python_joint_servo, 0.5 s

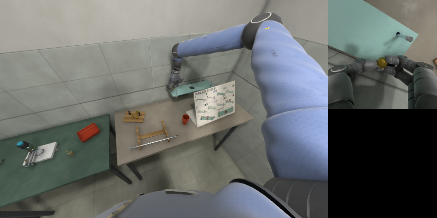R joints 104 26 -125 76 -58 16 17, 954 -212 162, 9 6 -99, -58 82 0, 19, tips 0 -25 159, 15 17 160, -15 15 161. Torso joints 794. Base. Camera 137 -16 789, 67 -9 -74, -14 -99 0
arm.servo_j([1.807, 0.450, -2.182, 1.328, -1.015, 0.286, 0.305])
arm.gripper.move(0.019)
arm.move_thumb(0.000, -0.025, 0.159)
arm.move_index(0.015, 0.017, 0.160)
arm.move_middle(-0.015, 0.015, 0.161)
torso.move(0.794)
base.move(0.000, 0.000, 0.000)

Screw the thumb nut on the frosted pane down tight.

arm.servo_j([1.775, 0.457, -2.114, 1.322, -1.085, 0.218, 0.613])
arm.gripper.move(0.000)
arm.move_thumb(0.000, -0.006, 0.149)
arm.move_index(0.015, 0.001, 0.152)
arm.move_middle(-0.015, 0.001, 0.153)
